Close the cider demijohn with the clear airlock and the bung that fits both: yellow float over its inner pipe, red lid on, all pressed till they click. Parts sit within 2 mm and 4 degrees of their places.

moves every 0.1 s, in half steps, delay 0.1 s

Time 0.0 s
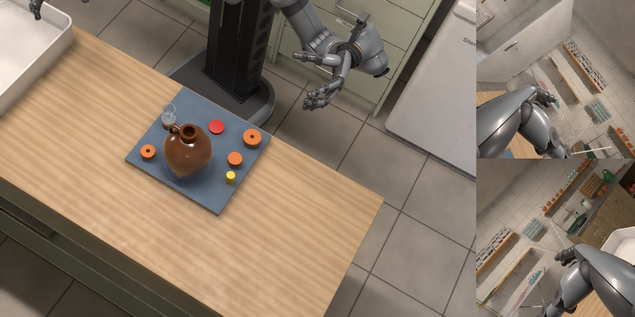C561 R418792508532501405405500468096t517487622i529606624m506607625r482607621e418839635 L565775451403492478478499597096t517513622i529394624m506393625r482393621e595850539

hold
Rm500498500
Rm500481499r501490501
Rm500456486r504458495
Ri500499500m500444464r505437468
Rm500457457r504447448
Rm500480468r501475453
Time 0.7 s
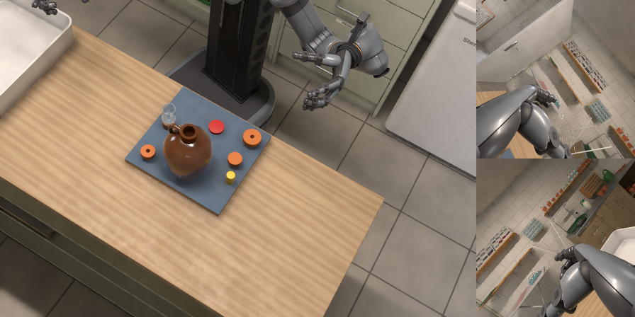C561 R418792508532501405405500468076t517487622i529605624m506554601r487552604e418839635 L565775451403492478478499597096t517513622i529394624m506393625r482393621e595850539

hold
Rm500498494
Ri500499501m500500495r500500497
R502502498502498502500t500506502i499489502
R505504493507496503500t500511502i498483502
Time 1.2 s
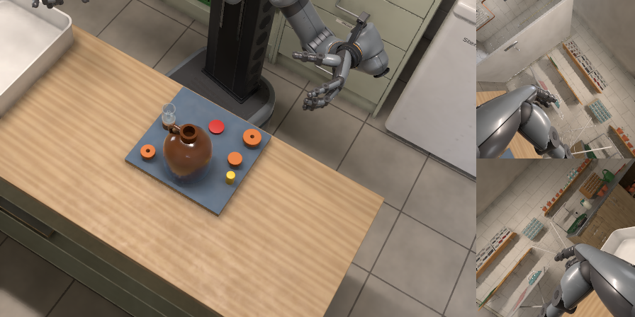C561 R418792508532501405405500468071t517487622i529605624m506543576r487540567e418839635 L565775451403492478478499597096t517513622i529394624m506393625r482393621e595850539

R517514479513494506500t500512501i499486500
R534530460520492509500t500512500i499491499
R547544444522490509500t500510500i500498500
R554552436519490507500t500505500i500494500
R558554434515492508500t501515500i499484499m500500497r500501498
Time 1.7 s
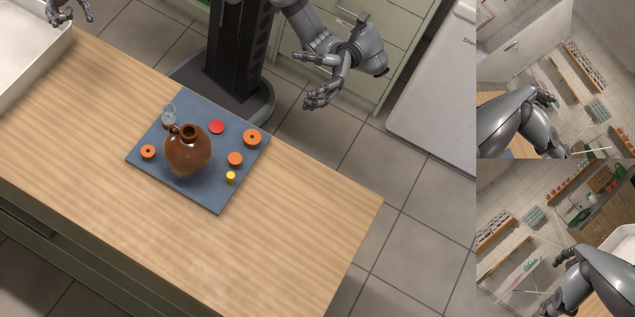C561 R427800498538517409408499461045t517504624i527587625m506544575r487540567e413835628 L565775451403492477478499597096t517513622i529394624m506393625r482393621e595850539

R558556434515494508500t500503500i500497500m500501500r500501500
R558554434517492507500t500499500i501505500m500500501r500500501
R560554433520490509500e508500424
R558554434522490511500e511494421
R558554432524490510500e511488421
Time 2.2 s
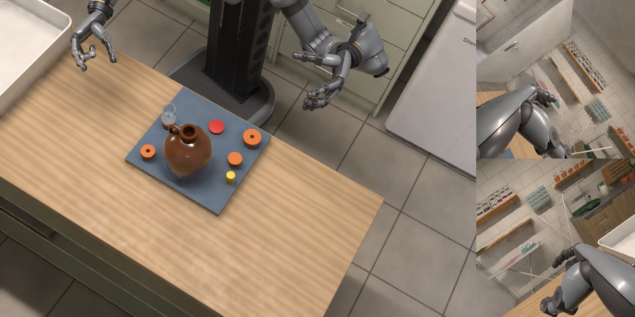C561 R443816480544535417412499453041t517507624i527585625m506544575r487540567e414837609 L565775451403492477477499597096t517513622i529394624m506393625r482393621e595850539

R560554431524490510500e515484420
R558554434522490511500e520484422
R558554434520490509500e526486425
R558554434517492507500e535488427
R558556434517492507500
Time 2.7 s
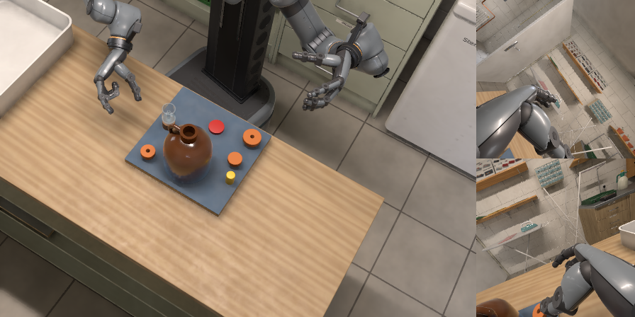C561 R460832461547555431417502445042t517507624i527586625m506544575r487540567e419833587 L565775451403492477477499597096t517513622i529394624m506393625r482393621e595850539

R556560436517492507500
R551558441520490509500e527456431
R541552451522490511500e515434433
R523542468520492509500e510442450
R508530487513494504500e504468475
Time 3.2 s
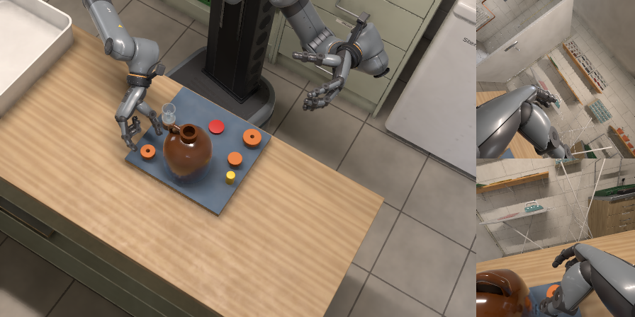C561 R474848446547571447421505438042t517507624i527586625m506544575r487540567e428823568 L565775450403492477477499597096t517513622i529394624m506393625r482393621e595849539

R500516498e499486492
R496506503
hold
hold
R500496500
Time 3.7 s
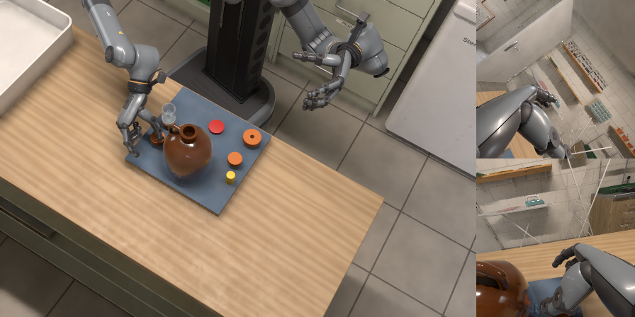C561 R474852446547573450423507437042t517507624i527586625m506544575r487540567e428819565 L565775451403492478478499597096t517513622i529394624m506393625r482393621e595850539

R500490500500496500500
R500480500500492502500e487476496
R496474501503484504500e479460495
R493474505503476506500
R486478511503470506500
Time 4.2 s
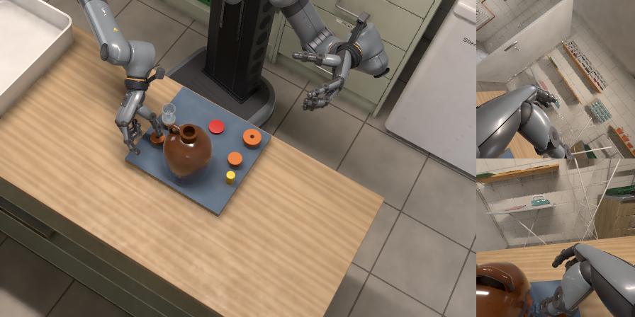C561 R473847446550574456428506430042t517507624i527586625m506544575r487540567e426814564 L565775451403492478478499597096t517513622i529394624m506393625r482393621e595850539

R483484517503468506500
R477494522503468506500
R476504526503468508500
R482508525503468508500
R491510522503466506500
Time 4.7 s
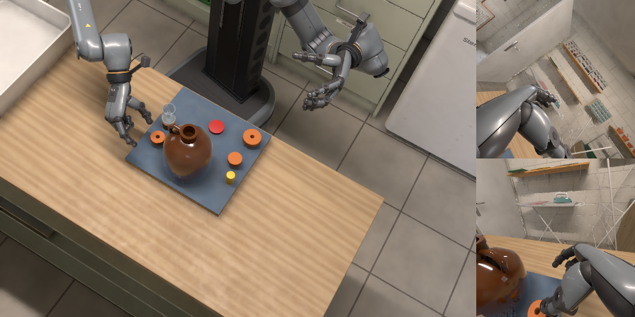C561 R469846452555579474452505413042t517507624i527586625m506544575r487540567e419811568 L565775451403492478478499597096t517513622i529394624m506393625r482393621e595849539

R503512516503466506500
R516512510503468506500
R533514503503468506500
R544516499503468508500
R542516497503470508500
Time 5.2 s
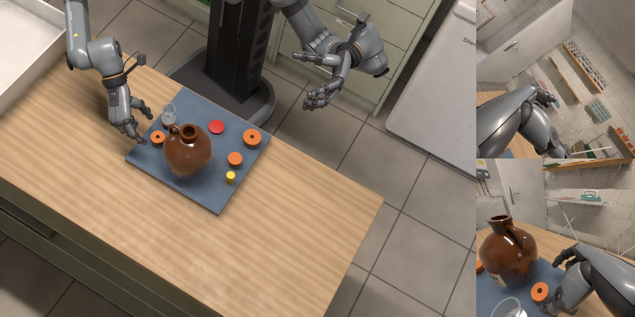C561 R473849456556582494481506402042t517507624i527586625m506544575r487540567e421813568 L565775451403492478478499597096t517513622i529394624m506393625r482393621e595849539

R530514497503474506500
R516512497501482504500
R506510499500488502500
hold
hold
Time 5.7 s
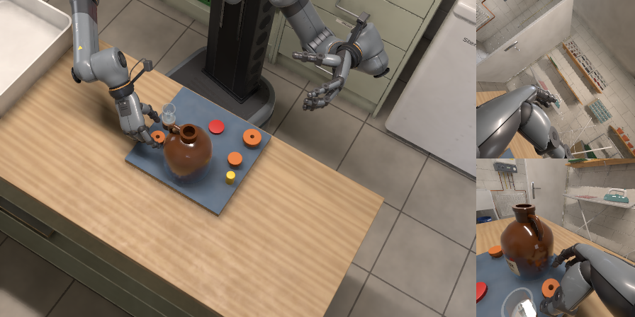C561 R479853456553585505500507400042t517507624i527586625m506544575r487540567e428814562 L565775451403492477478499597096t517513622i529394624m506393625r482393621e595849539

hold
R498510502t500504500i500495500
R498518502
R498522500i500495500
R500522500502500500500t500502500i500497500
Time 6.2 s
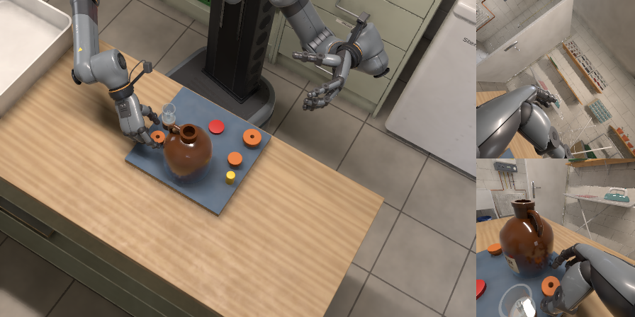C561 R478855456553585505499507400037t517510624i527582625m506544575r487540567e428815562 L565775451403492478478499597096t517513622i529394624m506393625r482393621e595849539

R500522500t500502500
R500518500
Rt500503500i500499500
R500502502t500505500i500493500m500500499r500500499
Rt499500500i500499500m500500499
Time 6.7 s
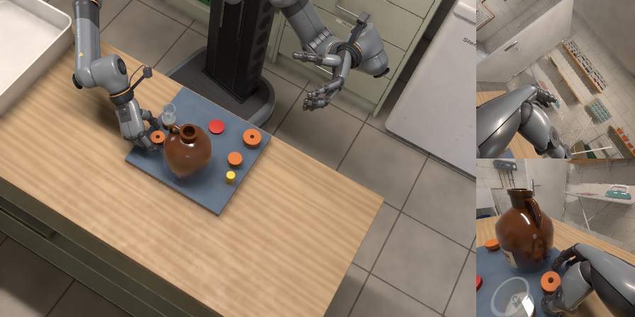C561 R478859456553585506499508400033t517513624i526579625m506544575r487540567e430817562 L565775451403492478478499597096t517513622i529394624m506393625r482393621e595849539

Rt500504500i500496500
Rt500501500i500498500m500500501
Rt500504500i500495500m500500501r500500501
Rt500504500i500495500
Rt500505500i500495500
Rt500505500i500495500
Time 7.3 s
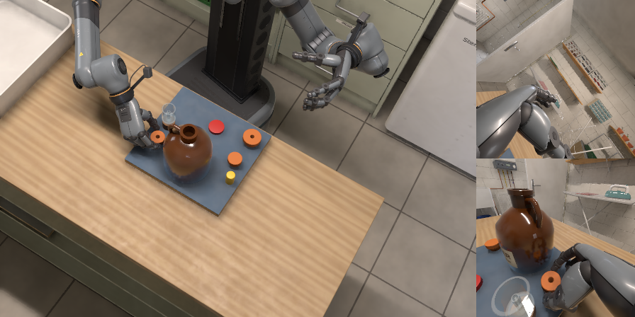C561 R478860456553585506499508400025t517517624i526572625m506544575r487540567e430817563 L565775451403492478478499597096t517513622i529394624m506393625r482393621e595849539

Rt500501500i500499500
Rt501515497i499486496m500500498r500500498
R500500500t503529491i498472489m500500497r500500497
R500498500t504539485i497463482
R500484500500502500500t505537486i497464483m500500497r500500497
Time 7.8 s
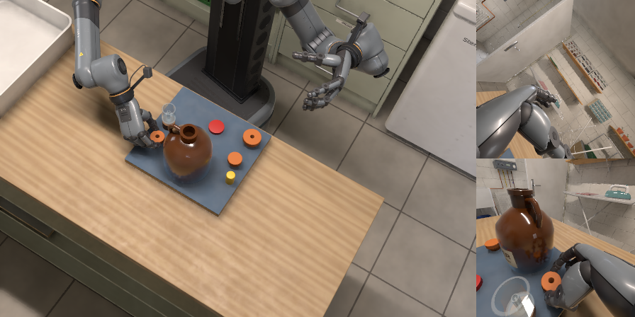C561 R478860456553585506499508400018t516522623i525569624m506544573r487540565e430817563 L565775451403492478478499597096t517513622i529394624m506393625r482393621e595849539

R500466500500504500500t507537486i497463483m500500497r500500497
R500444502500512500500m500500497r500500497
R501424504500518500500t510536486m500500497r500500497
R501410504500524500500e470456505
R503404504500530500500t511537486i497466483m500500497r500500497e474450502
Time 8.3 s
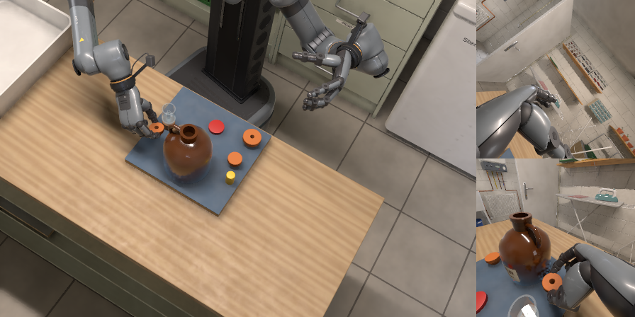C561 R478846456553585500489508401014t512524623i525566624m506544569r487540561e425811563 L565775451403492478478499597096t517513622i529394624m506393625r482393621e595849539

R503412504500532500500
R503424504500532500500m500500497r500501498
R505438505500532500500
R507452505500532500500
R512460500500534500500t510537485m500501498r500501499
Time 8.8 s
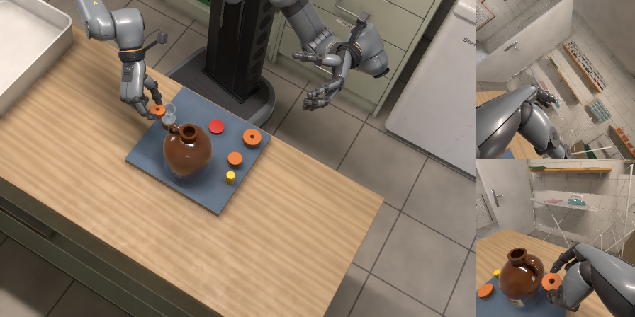C561 R479825457550585484459507409015t513524623i525566624m506544565r487541558e420797563 L565775451403492478478499597096t517513622i529394624m506393625r482393621e594849539

R523462494500534500500
R541462479502532500500
R557462464502532500500
R569464450500530500500t511537485r500501499
R570468446500528500500
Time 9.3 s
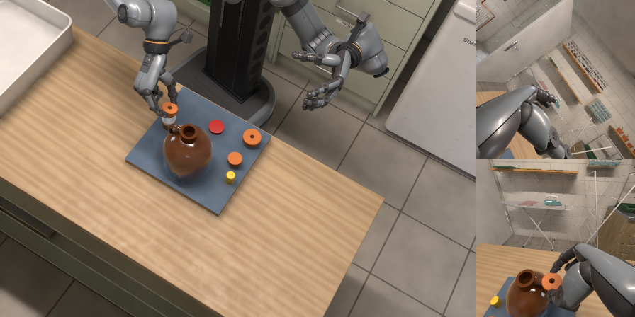C561 R489814450543585470433508426015t514524623i525566624m506545563r487542557e428786555 L565775451403492477478499597096t517513622i529394624m506393625r482393621e595849539

R558480458500528500500
R540492473498528500500
R520504487498520500500
R507508495500512500500e525486494
R500506498500506500500
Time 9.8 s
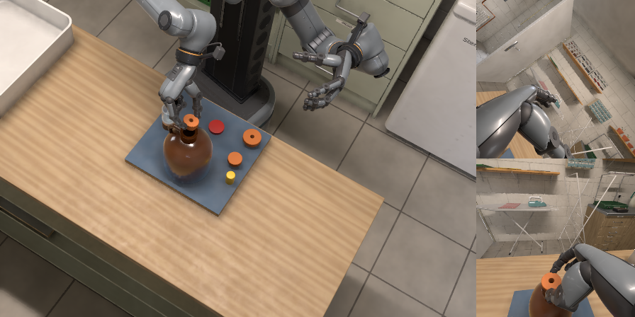C561 R500812441535585461418507443015t516524623i525566624m506545563r486543556e449778546 L565775451403492477477499597096t517513622i529394624m506393625r482393621e595849539

hold
hold
R496504501502500500500
R494508499504500497500e500496500
R496510499e498494502
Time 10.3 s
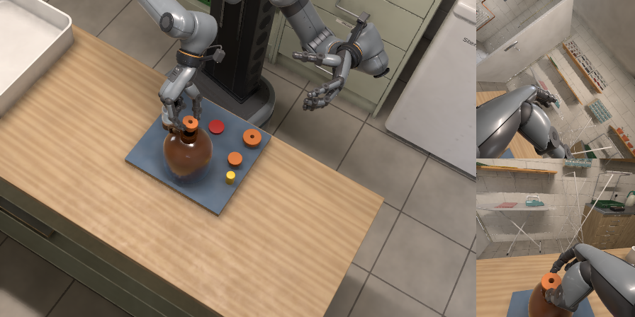C561 R500813441535585461417508445015t516524623i525566624m506545563r486543556e451776546 L565775451403492478478499597096t517513622i529394624m506393625r482393621e594849539

R498508498e500490502
R500510500e502494500
R500510502e500496500
R500512502e500496500
R500512500e502494500
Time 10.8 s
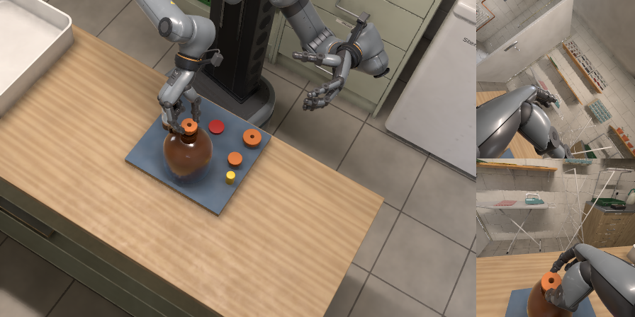C561 R499816441535585461417509445016t516523623i525567625m506545563r486543556e451775546 L565775451403492478478499597096t517513622i529394624m506393625r482393621e595850539

R500516500e502496500
R502518500e502500500
R500524500e504496499
R500528500e506492499
R502532498e510494498
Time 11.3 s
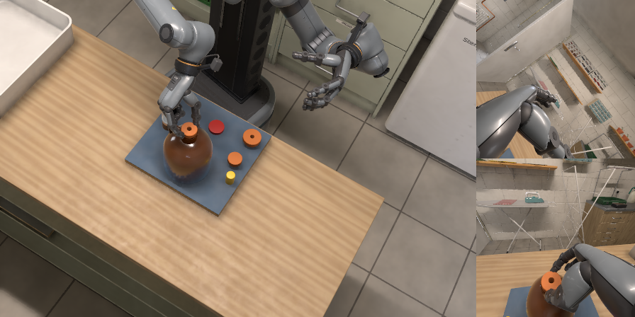C561 R499820441535585461417509445018t516522623i525568625m506545563r486543556e451774546 L565775451403492478478499597096t517513622i529394624m506393625r482393621e595850539

R501542496e510500498
R501542496t504539485e508508497
R503538495e508510497
R503524495e510498498
R504508497e508494501
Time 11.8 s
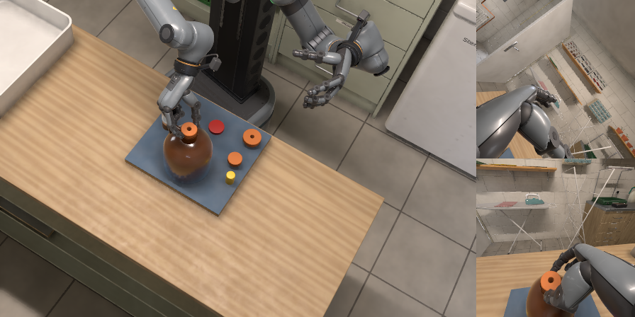C561 R499821441536584459417508445020t517521623i525568625m506545563r486543556e452771546 L565774452403492478478499597096t517513622i529394624m506393625r482393621e594849539

R504500499e506494501
R502496500
R502496502502498500500
hold
hold
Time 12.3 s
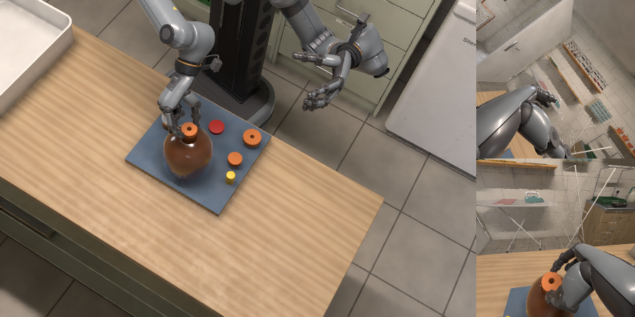C561 R499820441536585461417510445019t514521623i525568625m506545563r486543556e453769547 L565775450403492478478499597096t517513622i529394624m506393625r482393621e595850539

Rt506530491i498471488
Rt502511498i499490497
R500498502t500499500i500501500
Rt500499500i500501500
Rt500498500i500501500
Rt500498500i500501500
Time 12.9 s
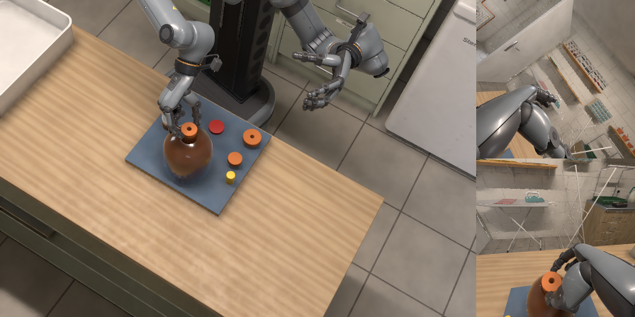C561 R499820441536585462417510445022t514519623i526571625m506545563r486543556e453769547 L565775451403492478478499597096t517513622i529394624m506393625r482393621e595850539

Rt501494500i500504500m500500502r500499502
Rt502492500i501511500m500499506r500499505
Rt502488500i501515500m500498507r500499506
Ri501511500m500499507r500499505
Rt501495500m500500506r500499505
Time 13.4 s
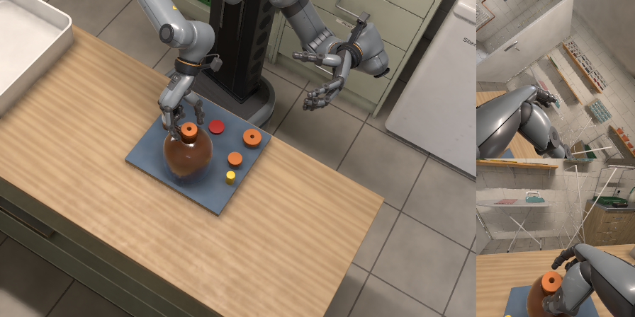C561 R499820441536585462418510444038t516509623i527584625m506543569r487542561e453769547 L565775451403492478478499597096t517513622i529394624m506393625r482393621e595850539

Ri500501500r500499504
R498498502r500499503
R495486507m500500501
R488476516m500500501r500500501
R476478536495496495500
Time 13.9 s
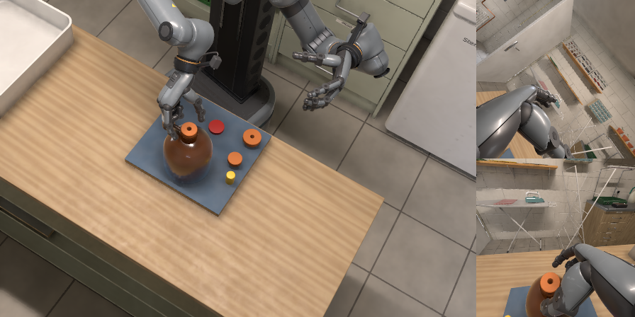C561 R499818442536585462417510444043t516506623i527586625m506544574r487540566e452768547 L565775450403492478478499597096t517513622i529394624m506393625r482393621e595850539

R467490560489492492500
R462514577488492490500
R461534585492492491500
R467548581492490491500
R470560574490490491500
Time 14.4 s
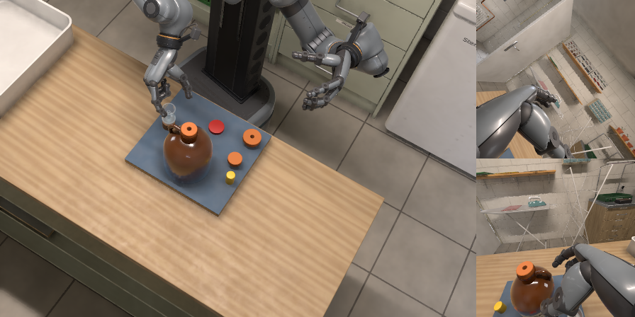C561 R490820460544578457422510438043t516506623i527586625m506544575r487540566e430763558 L565775451403492478478499597096t517513622i529394624m506393625r482393621e595850539

R475570557490492491500
R482572539492492491500
R493560521495494493500
R499542506497496496500
R500518500
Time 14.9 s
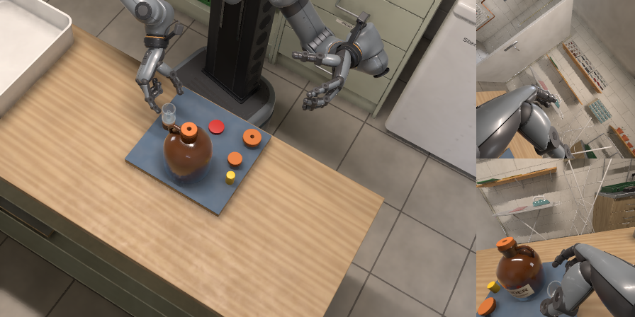C561 R485837471553571454427511432043t516506623i527586625m506544575r487540566e417771567 L565775451403492478478499597096t517513622i529394623m506393625r482393621e595850539

R500506500
hold
hold
R498512500t501502501i500498500
R498526500500502500500t501505501i500496500
R498532500t500504500
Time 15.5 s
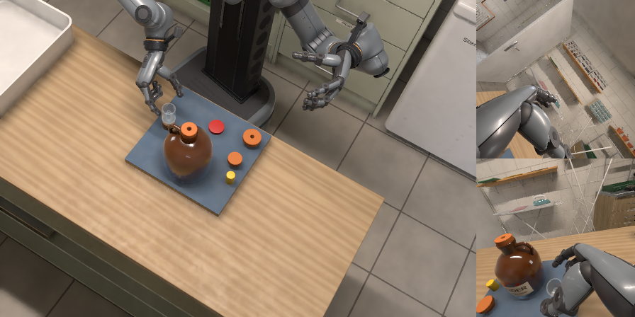C561 R485840471553571454427511432042t517506623i527586625m506544575r487540566e417773566 L565775451403492478478499597096t517513622i529394624m506393625r482393621e595850539

R498530500t500502500i500496500
R498528500i500495500
R498526500t500502500
R500526500
R500522500
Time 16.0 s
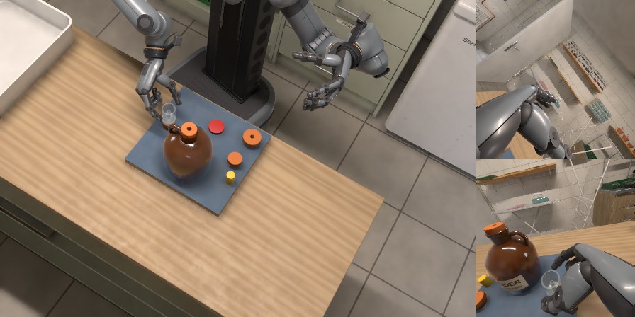C561 R485848471553571454427511433035t517510624i526579625m506544575r487540566e417778565 L565775451403492478478499597096t517513622i529394624m506393625r482393621e595850539

R500514500t500503500
Rt500504500i500494499m500500499
Rt499500500i500499500m500501500
Rt500502500i500497500m500501500
Rt500502500i500498500m500500501
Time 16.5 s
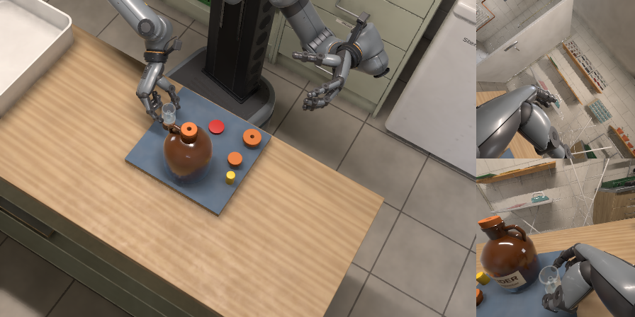C561 R485851471553571454427511433030t517514624i526576625m506544575r487540566e417780564 L565775451403492478478499597096t517513622i529394624m506393625r482393621e595850539

Rt500505500i499495500
Rt500505500i500495500
Rt500505500i500495500
Rt500505500i500495500
Rt500505500i500497500
Rt500504499i499496499m500500499
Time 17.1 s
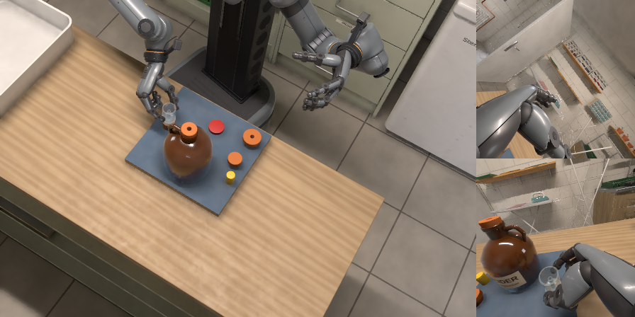C561 R485851471553571454427511433021t517520624i526570625m506544575r487540566e417780564 L565775451403492478478499597096t517513622i529394624m506393625r482393621e595850539

Rt501508499i500492498m500500497r500500498
R500498500t501511498i499488497r500500497
R500484500m500500497
R500466500t502513498i499487497m500500497r500500497
R500454502m500500497r500500497
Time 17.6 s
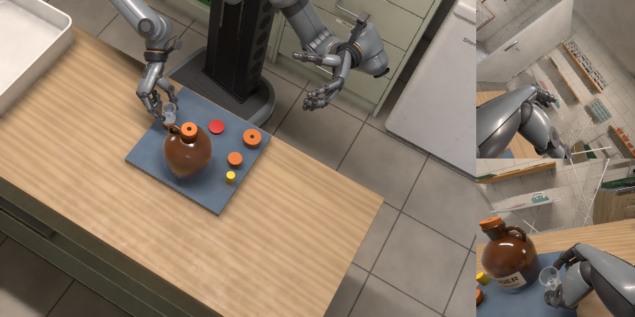C561 R485850471553571454427511433019t516521624i525568625m506544572r487541564e417779565 L565775451403492478478499597096t517513622i529394624m506393625r482393621e595850539

R500444500m500500497
R500424498500498500500m500500497r500500497
R503408495
R508400489500496500500t503513497m500500497r500501497
R511396480500496500500
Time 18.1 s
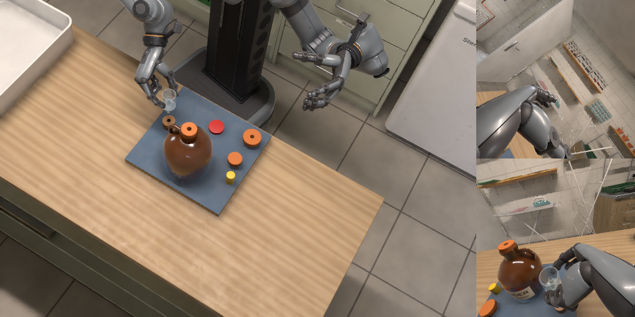C561 R485831471553571454427511432019t516521624i525568625m506544568r487541560e416769568 L565775451403492478478499597096t517513622i529394624m506393625r482393621e595850539

R516400465500496500500m500500497r500501498
R524412449500496500500
R531432432500496500500
R537452419m500501499r500501499
R541466414500498498500
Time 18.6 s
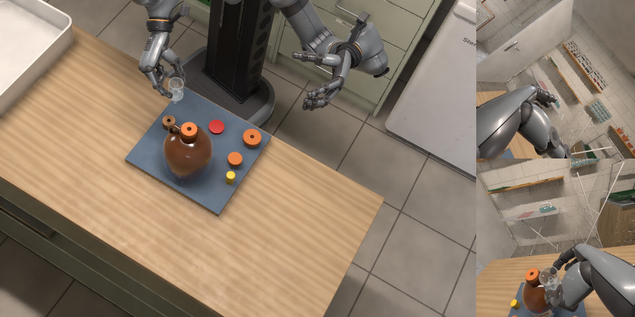C561 R491807459554572457430511430019t516521623i525568625m506544564r487542557e423761564 L565775451403492478478499597096t517513622i529394624m506393625r482393621e595850539

R538478421498498498500
R525494443498498500500
R513506467498498500500
R504506485
hold
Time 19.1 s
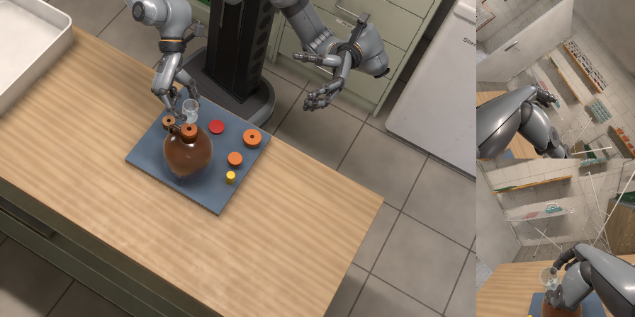C561 R499802441556572458432511428019t516521623i525569625m506545564r486543556e438765553 L565775450403492477477499597096t517513622i529394624m506393625r482393621e595850539

hold
hold
R498504500502500498500
R498508498
R498510498502500498500
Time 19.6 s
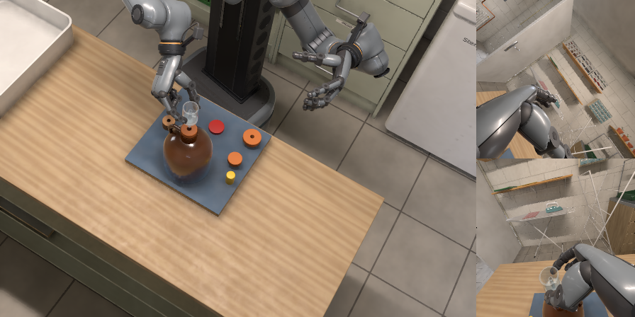C561 R499803441557571458432512428019t516521623i525569625m506545564r486543556e438766552 L565775451403492478478499597096t517513622i529394624m506393625r482393621e595850539

R500508500
R500504500
R500502500
hold
hold
hold
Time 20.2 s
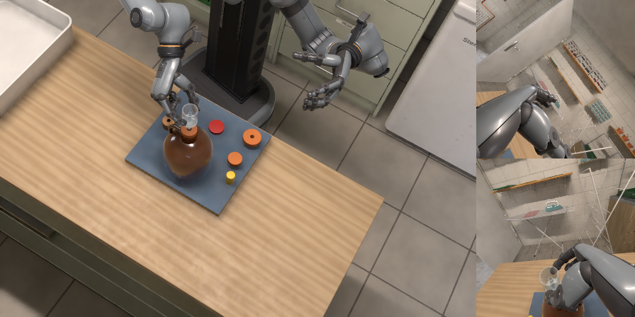C561 R499805441557571459432513428019t516521623i525569625m506545564r486543556e438767552 L565775451403492478478499597096t517513622i529394624m506393625r482393621e595850539

R500502502
R500504502
R498504500
R498506500
R500508500
hold
